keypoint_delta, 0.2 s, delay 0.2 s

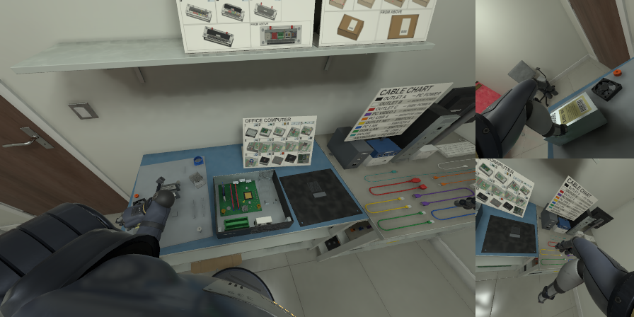R 513 354 107, 0 100 0, 37 0 93, 96, tips 15 -12 123, 21 106 124, 4 106 125, -13 107 122, -28 104 102. L -422 677 234, -30 95 -7, 93 31 20, 67, tips 15 -5 124, 24 -87 125, 6 -88 125, -10 -40 66, -21 -39 60. Base. Camera 788, 0 76 65, 100 0 0

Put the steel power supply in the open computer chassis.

R500500500 L501522500496499499504502501t500500500i500500500m500500501r500500500l500500500 B500500500
